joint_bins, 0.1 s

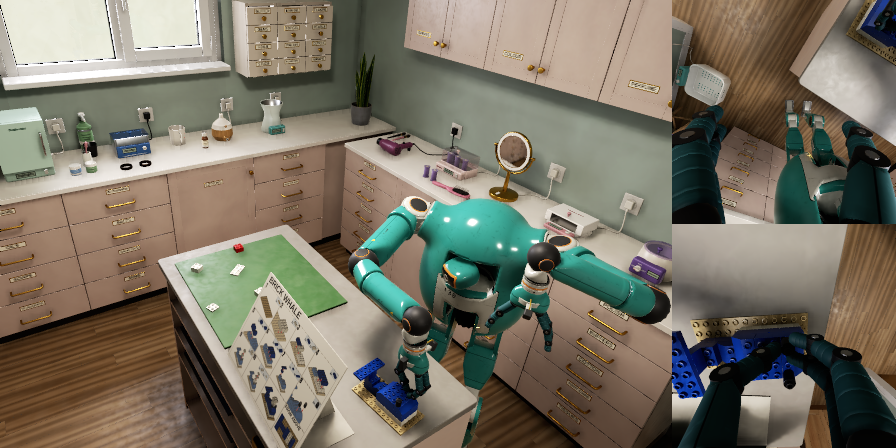R joints 92 30 -61 69 82 -94 -12, 554 -32 87, 0 5 -100, 38 92 5, 5, tips 0 -11 146, 12 14 147, -12 10 146. L joints 99 66 -50 111 -70 110 -18, 399 184 266, 0 0 -100, 0 -100 0, 126, tips 0 75 145, 12 -74 147, -12 -74 147. Torso joints 467. Base. Camera 1460 160 1105, -78 -38 -50, -46 89 5

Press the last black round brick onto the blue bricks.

128 128 128 128 128 128 128 18 128 127 128 128 129 128 128 129 128 128 128 128 128 128 128 128 255 128 128 128 128 128 128 128 128 128 128 128 128 128
